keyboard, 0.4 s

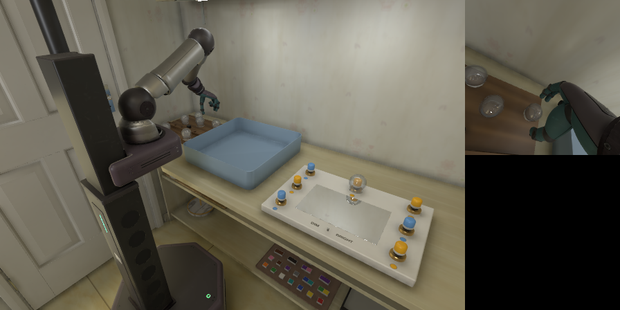R -159 478 1374, 0 100 -1, 79 1 61, 66, tips 15 6 124, 23 87 126, 6 87 125, -10 40 66, -22 39 59. Base. Camera 606, -3 49 87, 100 5 0

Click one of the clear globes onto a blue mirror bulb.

> a42 f1 w72 q17
